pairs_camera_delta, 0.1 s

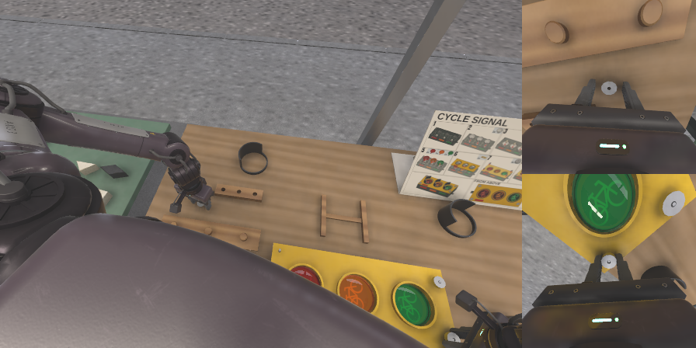R 435 374 513, 0 53 85, 76 -55 35, 26. L -210 102 797, 0 53 85, -91 -34 21, 50. Base. Camera 744, 0 -53 -85

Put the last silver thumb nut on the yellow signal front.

R: position x=+0 y=-1 z=+0 rotation rx=+0.1 ry=-0.1 rz=+0.1 grip=-8 | L: position x=+0 y=+0 z=+0 grip=-30 | base forward=+0 left=+0 turn_left=+0.0
